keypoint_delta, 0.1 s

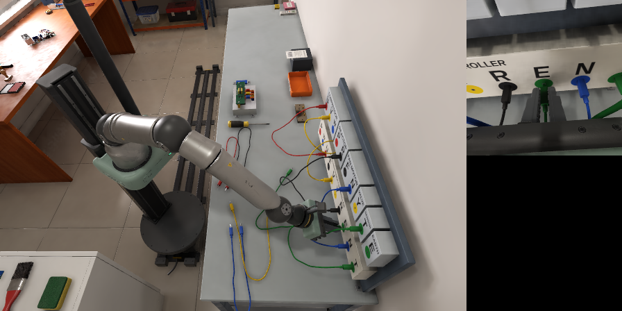R 244 809 321, 82 58 -2, -3 0 -100, 11. Base. Camera 1710, -8 79 61, 99 10 0

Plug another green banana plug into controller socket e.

R507500501500500488500500510 B500500500
